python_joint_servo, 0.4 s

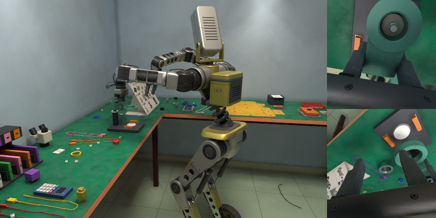R joints 111 -4 -96 92 91 -82 91, 400 111 239, 34 3 -94, -9 100 0, 55. L joints 98 33 -105 70 100 -83 -115, 553 218 152, 0 0 -100, 50 -87 0, 44. Torso joints 359. Base. Camera -670 1166 540, 65 -72 -26, -74 -67 -1
right.servo_j([1.941, -0.066, -1.676, 1.607, 1.583, -1.433, 1.591])
right.gripper.move(0.055)
left.servo_j([1.711, 0.574, -1.826, 1.220, 1.742, -1.445, -2.001])
left.gripper.move(0.044)
torso.move(0.359)
base.move(0.000, 0.000, 0.000)

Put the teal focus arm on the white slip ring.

right.servo_j([1.942, -0.065, -1.676, 1.609, 1.583, -1.433, 1.592])
left.servo_j([1.693, 0.578, -1.827, 1.229, 1.728, -1.425, -1.998])
left.gripper.move(0.034)
